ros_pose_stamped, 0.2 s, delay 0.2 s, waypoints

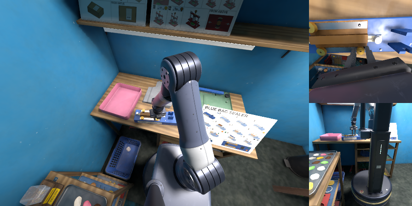R 357 235 867, 0 1 -100, 41 -91 0, 30. Base. Head 14 56. Camera 10 172 1605, 54 13 -83, 24 -97 0
pose: {position: {x: 0.3568, y: 0.2352, z: 0.8673}, orientation: {x: -0.977, y: -0.212, z: -0.002, w: 0.002}}
gripper: {position: 0.0301}
base: {forward: 0.0000, left: 0.0000, turn_left: 0.000}
head: {pan: 0.245, tilt: 0.977}

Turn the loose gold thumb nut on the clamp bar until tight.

pose: {position: {x: 0.3571, y: 0.2350, z: 0.8676}, orientation: {x: -1.000, y: 0.000, z: -0.002, w: 0.001}}
gripper: {position: 0.0001}
base: {forward: -0.0002, left: 0.0000, turn_left: 0.000}
